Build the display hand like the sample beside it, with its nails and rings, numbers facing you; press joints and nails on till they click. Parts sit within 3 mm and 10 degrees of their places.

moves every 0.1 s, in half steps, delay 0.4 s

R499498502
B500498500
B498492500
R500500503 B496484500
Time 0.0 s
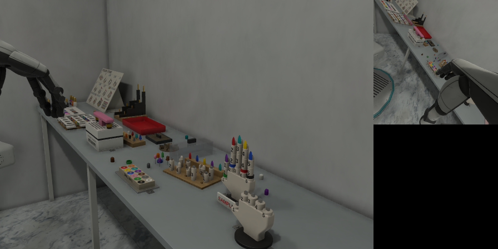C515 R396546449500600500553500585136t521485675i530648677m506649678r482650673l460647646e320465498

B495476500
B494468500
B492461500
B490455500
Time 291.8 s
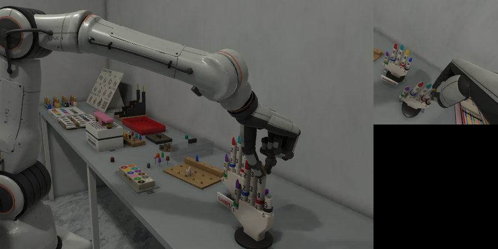C515 R546573435508599510586488550000t519554675i523582677m509564589r486561580l469559572e415497424

hold
hold
R500500500t502509497i501491497
Rt499500500i500499500
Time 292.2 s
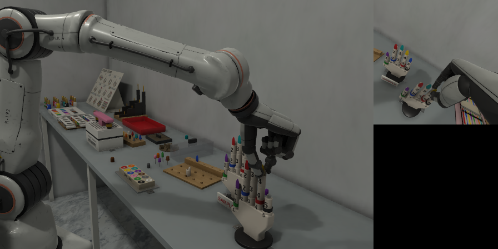C515 R546573435508599510586488550000t519553675i523582677m509564589r486561580l469559572e415497424

Rt500499500i500501500
Rt500499500i500502500
Rt501499500i500502500
Rt501498500i500503500
Rt500497500i499504500
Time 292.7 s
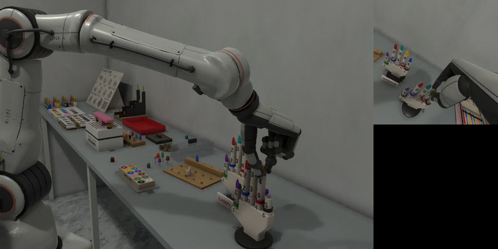C515 R546573435507599510586489550000t519551676i523582677m509564589r486561580l469559572e415497424

R497498500t500497500i499502500
Rm500500501r500500501l500500501
Rt501497500i500501500m500501505r500497504l500499502
Rt502497500m500500507r500497509l501497508
Rt502497501i500501501m500496508r500500506l501498505
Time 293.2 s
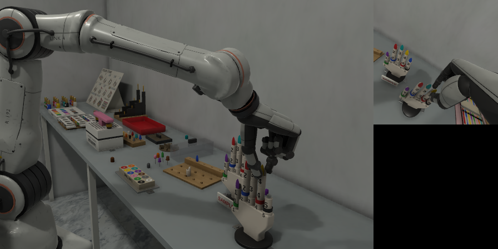C515 R546573435507599510586489550005t519549676i523586677m509564589r486561580l469559572e416497424

Rm499498509r500499504l501498507
Rm499501505r500500503l501499506
Ri499500500m499502505
R500490500m500500503r500500503
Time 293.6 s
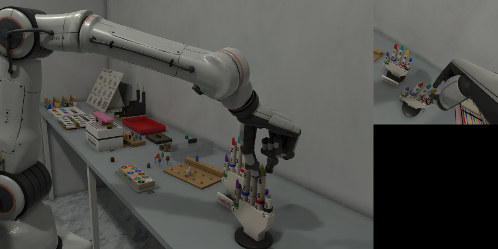C515 R546573435507599510586489550009t520545676i522588678m510564594r486558584l469558575e415497424

R500476500m500500502r500500503
R499456502t500506500i500495500m500499502r500499503
R496436505t501513496i502486496m500499500r500500501l500500499
R495432514t500502500i500496500m500500501r500500501l500500501
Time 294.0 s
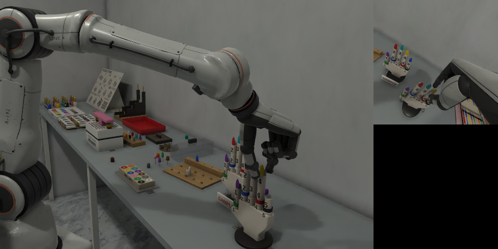C515 R546573435507599510586489550011t521543677i522589679m509563602r486558590l470555584e415497424

R490444530498500499500t501506498i501493498l501500500
R485464549t502519494i503481493m500500497r500500497l501501497
R481480567496500499500t500499500i500499500m500500501r500499500l501500500
R476496583494498498500t499493503i498509503r500500501l500500501
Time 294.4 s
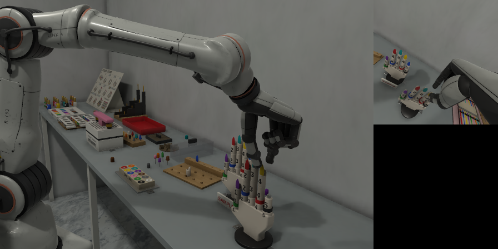C515 R546564435507599510586489550001t521549676i522583678m509562605r486557593l470556584e414497425

R468504604495498496500m500500502
R461508619494498495500i499505501
R459508628491496495500t500499500
R461508629491496495500
